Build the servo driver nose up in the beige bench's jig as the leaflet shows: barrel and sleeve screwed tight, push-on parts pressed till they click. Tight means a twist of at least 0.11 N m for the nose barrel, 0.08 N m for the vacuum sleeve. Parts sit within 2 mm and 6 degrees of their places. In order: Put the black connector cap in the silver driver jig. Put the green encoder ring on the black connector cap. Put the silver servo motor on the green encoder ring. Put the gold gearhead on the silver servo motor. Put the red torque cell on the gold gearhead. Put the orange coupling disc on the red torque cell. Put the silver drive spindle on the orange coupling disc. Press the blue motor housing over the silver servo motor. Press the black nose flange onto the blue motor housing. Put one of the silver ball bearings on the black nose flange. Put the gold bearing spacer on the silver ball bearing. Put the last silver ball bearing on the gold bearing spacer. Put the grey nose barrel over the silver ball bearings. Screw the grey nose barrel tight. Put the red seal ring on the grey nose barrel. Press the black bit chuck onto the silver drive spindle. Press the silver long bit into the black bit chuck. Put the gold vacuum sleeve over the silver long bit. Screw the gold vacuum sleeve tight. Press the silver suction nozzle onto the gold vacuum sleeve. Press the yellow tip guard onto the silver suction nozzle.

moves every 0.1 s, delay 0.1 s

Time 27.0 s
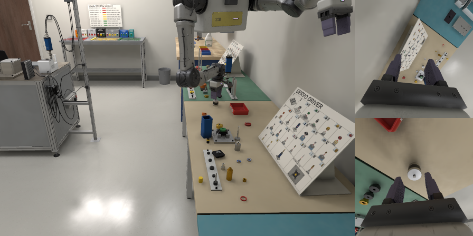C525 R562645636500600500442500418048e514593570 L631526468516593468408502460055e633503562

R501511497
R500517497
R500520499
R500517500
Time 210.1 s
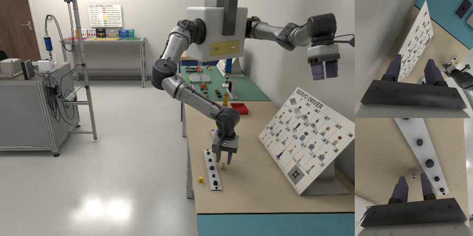C525 R547648463499600500405499533031e486572508 L631564469516593468408502460055e633541563

R500511500
R500517501
R500519500e506506501
R501515500499500499500e505504500
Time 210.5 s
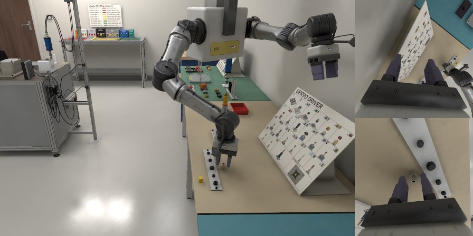C525 R547654464499600501406499533031e488575509 L631564469516593468408502460055e633541563

R501509499
R499504500500500500500
hold
R499502500500500500469
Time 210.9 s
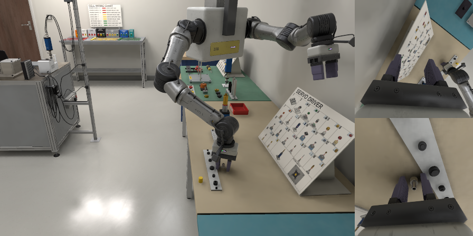C525 R547657463500600500406500533031e489575509 L631564469516593468408502460055e633541563

hold
hold
hold
R503502499
hold
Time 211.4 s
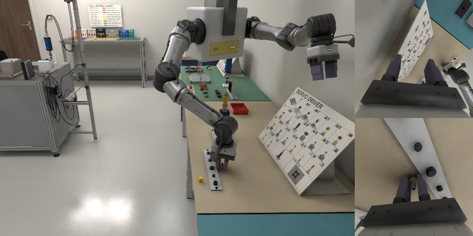C525 R546657464499600500406499533016e489575509 L631564469515593468408501460055e633541563

hold
hold
hold
hold
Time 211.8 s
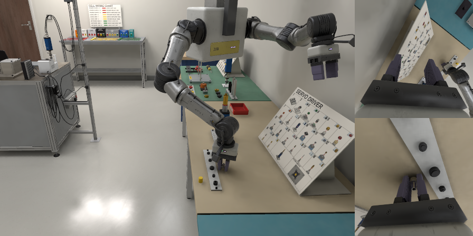C525 R547657463500600500406500533016e489575509 L631564469516593468408502460055e633541563

R500493504500499500500
R500482507500497500500
R501467514500493500500
R503458522501489500500
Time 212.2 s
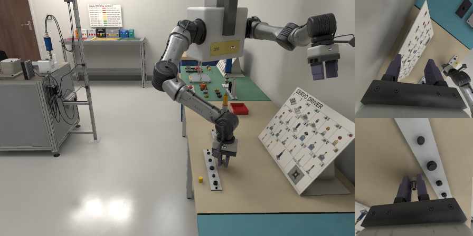C525 R548649467500600499404500528016e484572508 L631564469516593468408502460055e633541563

R504455527501487500500
R505454528500486500500
R505454528500486500500e485477499
R504454528501486501500
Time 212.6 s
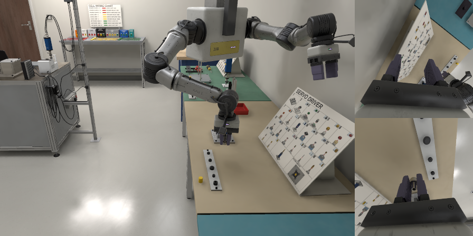C525 R550629479501600499400501507016e476562509 L631564469516593468408502460055e633541563

R504455528501486501500
R505456529501486500500
R505458532501486500500
R505460535501485500500
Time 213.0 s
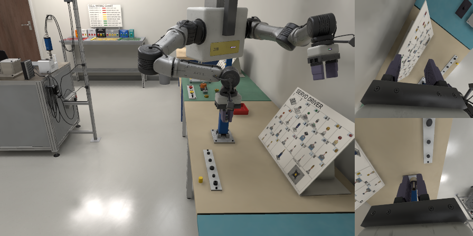C525 R551610492500600500401500486016e472555509 L631564469516593468408502460055e633541563

R506464539500485500500
R507469543500486500500
R507475547501486501500e506491496
R508481549501486501500e511493494
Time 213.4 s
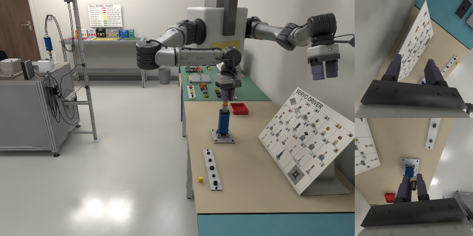C525 R554597510500600500406500465016e472551508 L631564469516593468408502460055e633541563

R508485547501486500500e514496494
R507490542501487500500e516499494
R505497530500492500500e514501495
R502502517500497500500e507501497
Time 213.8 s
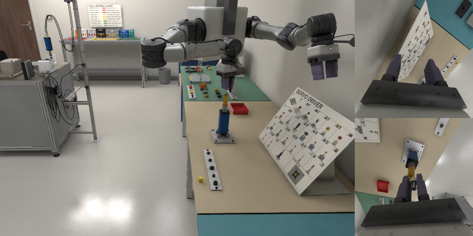C525 R557592528500600499414500449016e478550505 L631564469516593468408502460055e633541563

R501502508
hold
hold
hold
hold
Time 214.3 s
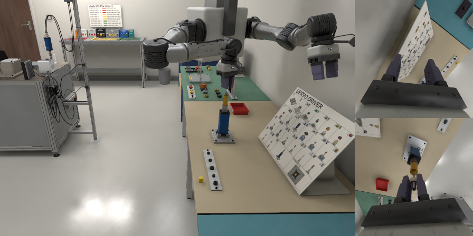C525 R557593530500600500414500449016e479550505 L631564469516593468408502460055e633541563

R500503500
R500507500
R500511500
R500514500
R500514500
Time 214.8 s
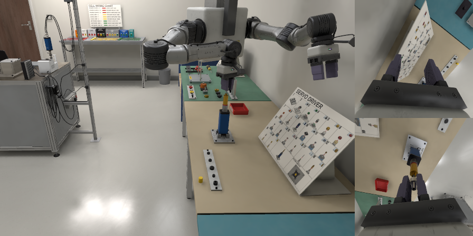C525 R557596530500600500414500449016e479552505 L631564469516593468408502460055e633541563

R500512500
R500510500
R499510501
R499511501
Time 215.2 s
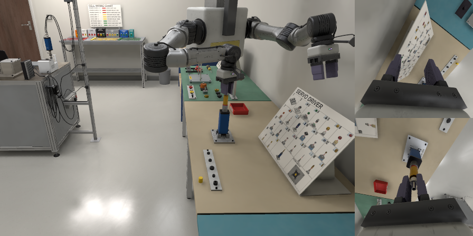C525 R557600530500600500414500449016e479554506 L631564469516593468408502460055e633541563

R499509501
hold
hold
R499506501
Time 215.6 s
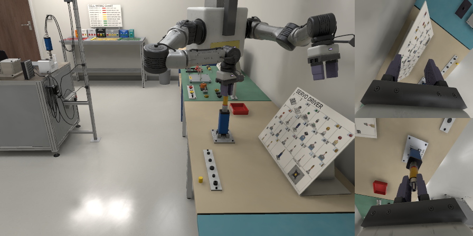C525 R557602530500600500414500449016e478555506 L631564469516593468408502460055e633541563

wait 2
R499504501
R500502500501500501513
hold
R500502500500500500500
hold
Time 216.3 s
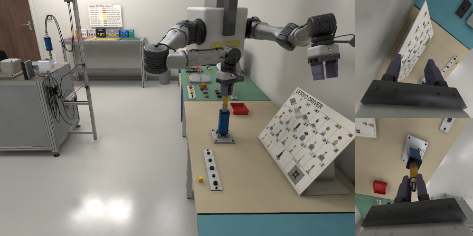C525 R557602530500600500414500449016e479555506 L631564469516593468408502460055e633541563

hold
R500500500
hold
hold
R500490500
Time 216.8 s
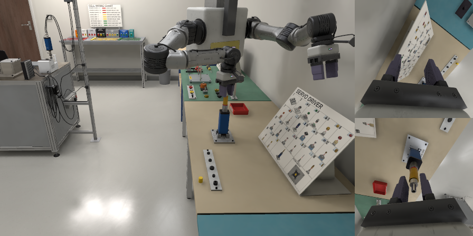C525 R557602530500600500414500449029e479555506 L631564469516593468408502460055e633541563

R500479498
R499470488500500500503
R498467476
R497478462
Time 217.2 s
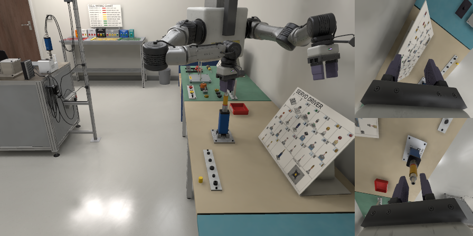C525 R557592526500600500414500449029e477549506 L631564469516593468408502460055e633541563

R497493452
R497502448
R496505447e495498502
R494507447e497497501
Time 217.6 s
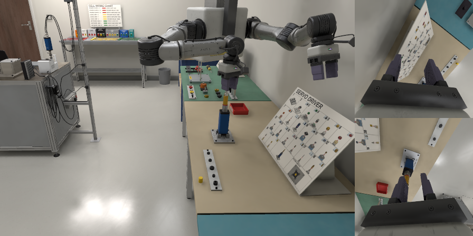C525 R556589508500600501414500449032e474548507 L631564469516593468408502460055e633541563

R491508448
R487511450
R484513452
R479516454
